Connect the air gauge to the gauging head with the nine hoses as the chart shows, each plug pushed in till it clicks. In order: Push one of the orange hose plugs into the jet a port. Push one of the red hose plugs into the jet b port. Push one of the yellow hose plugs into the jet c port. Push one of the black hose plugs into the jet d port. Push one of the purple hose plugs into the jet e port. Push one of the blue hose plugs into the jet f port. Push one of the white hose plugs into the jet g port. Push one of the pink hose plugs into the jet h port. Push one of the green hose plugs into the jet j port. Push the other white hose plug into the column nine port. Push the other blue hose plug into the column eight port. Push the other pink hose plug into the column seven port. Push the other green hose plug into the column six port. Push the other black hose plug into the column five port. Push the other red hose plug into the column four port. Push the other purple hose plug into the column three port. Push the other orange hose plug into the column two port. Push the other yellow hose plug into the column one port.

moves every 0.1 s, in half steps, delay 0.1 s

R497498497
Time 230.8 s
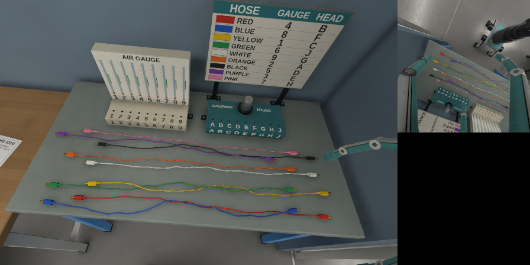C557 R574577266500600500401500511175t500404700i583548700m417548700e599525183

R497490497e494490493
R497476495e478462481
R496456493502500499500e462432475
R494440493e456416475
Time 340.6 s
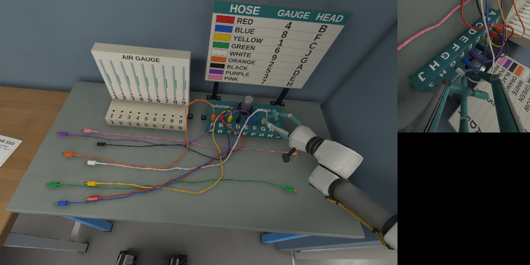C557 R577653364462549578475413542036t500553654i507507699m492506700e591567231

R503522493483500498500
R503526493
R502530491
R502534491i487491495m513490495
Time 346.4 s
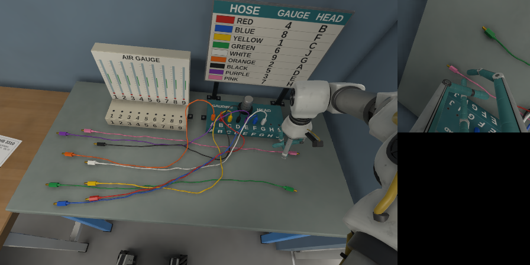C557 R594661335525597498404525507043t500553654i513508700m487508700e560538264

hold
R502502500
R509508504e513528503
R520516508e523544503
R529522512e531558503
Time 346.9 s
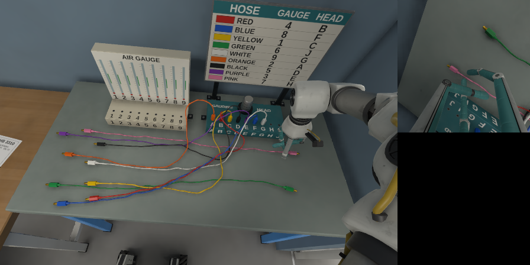C557 R595662335525597498404525507043t500553654i513508700m487508700e560539264

R532528513502502500500e531564503
R529530512e523560509
R520528508e512548509
R509524504e505536511
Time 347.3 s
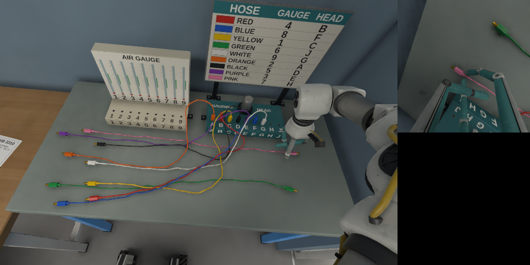C557 R600667337525597498404525508043t500553654i513508700m487508700e565547264

R502518500e502526510
R500510498e504522507
R498504499
Rm499500500
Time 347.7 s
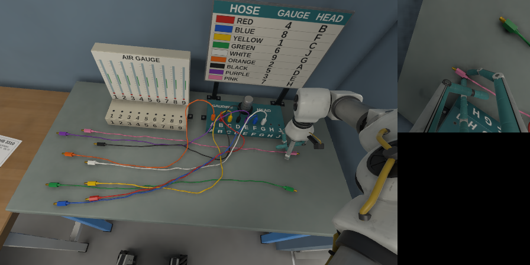C557 R602670338525597498404525508043t500553654i513508699m487508700e565551265

Rm498501500
hold
Ri500502501m497502501
Ri500502502m497503501
Ri500503502m497503502
Ri486494498m512495498
Ri480491495m519490496
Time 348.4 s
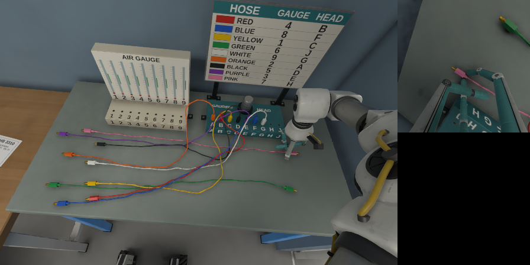C557 R602670338525597498404525508043t500553654i513507700m486508699e565551265

Ri485492496m515492496
Ri490499498m510499498
Rm509502498
hold
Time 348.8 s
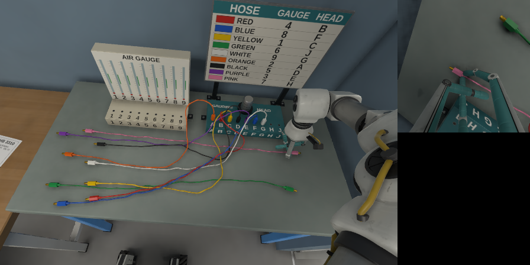C557 R602671338525597498404525508033t500553654i506501699m491502699e565551265

Rm509501498
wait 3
R497494497
R497486497499504504500
R498470500501510512500
R499454502503518522500
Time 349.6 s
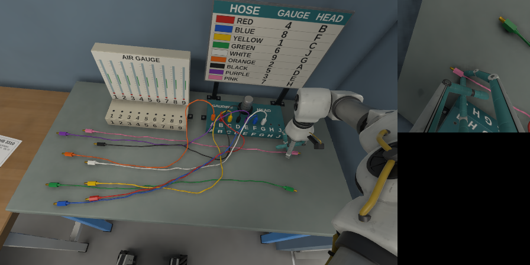C557 R602670338524597498403524510034t500553654i506503700m491504700e565551265

R501440504505528532500
R501434504509538541500
R499432506513546546500
R497434505514550550500
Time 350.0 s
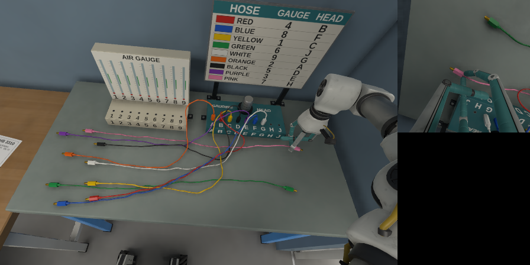C557 R601660340504600499404504528034t500553654i506503700m491504700e570553261

R495440505518548551500
R493448506523546554500
R490454509529544555500
R484458512531544554500
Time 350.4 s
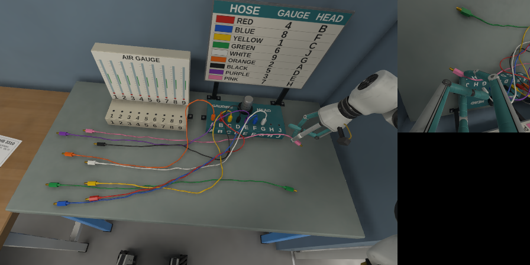C557 R598651342474596513420471553034t500553654i507503700m491504700e577557253

R477462518534546550500e547526430
R470468523536548547500e545522420
R466478528539548546500e544530416
R464492531546546547500e540540417
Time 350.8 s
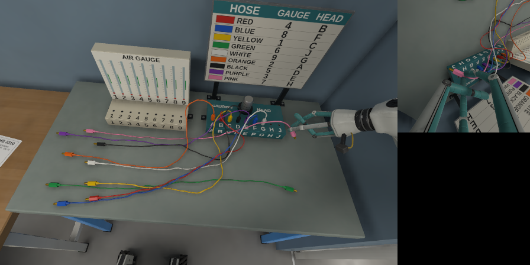C557 R594644348456579542450439562034t500553654i507503700m491504700e586561240

R466508532550542546500e533554431
R472522529551536544500e527562447
R476530528547530534500e514562472
R480534527539526526500e504542501
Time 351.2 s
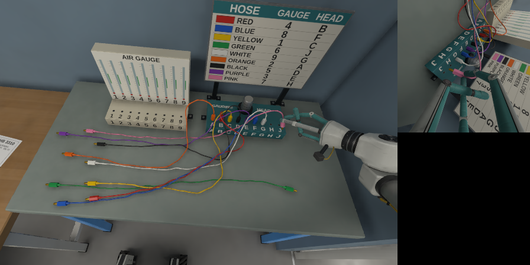C557 R588643357451549572484414548034t500553654i507503700m491504700e592568227

R482532527528520516500e493516530
R485530522517514510500e485498551
R490522517509508504500e483492551
R494510512e486496536
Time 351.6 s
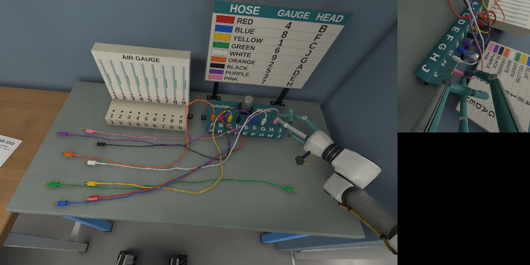C557 R586648362455532583498406535034t500553654i506503700m491504700e592572228

R497502505e490496527
R498498500500502500500e493496522
Re494496518
hold
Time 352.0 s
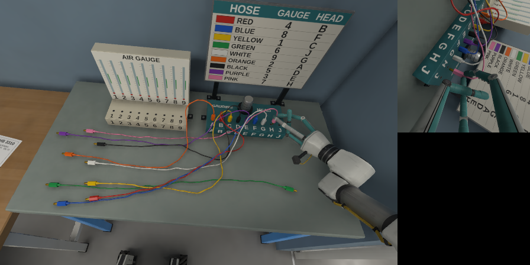C557 R586649363456531584498406534034t500553654i506503700m491504700e590570233

hold
hold
R495504495509500502500e489500531
R488514491514498509500e462484585
R494510491518500508500e435470620
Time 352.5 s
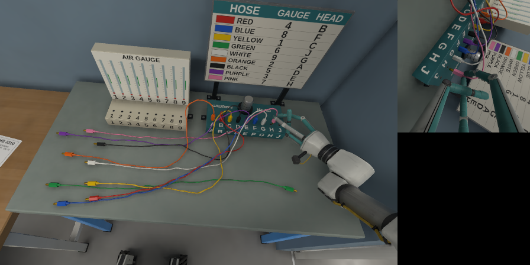C557 R585649363456530585499406533034t500553654i506503700m491504700e590570234

R501498496515502503500e438474607
R506490499
hold
R501494496
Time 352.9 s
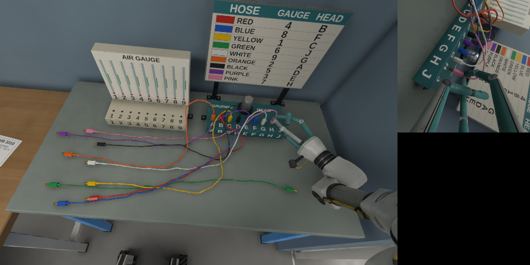C557 R585650363455521587502403525034t500553654i506503700m491504700e581564250

hold
hold
hold
hold
R497488497
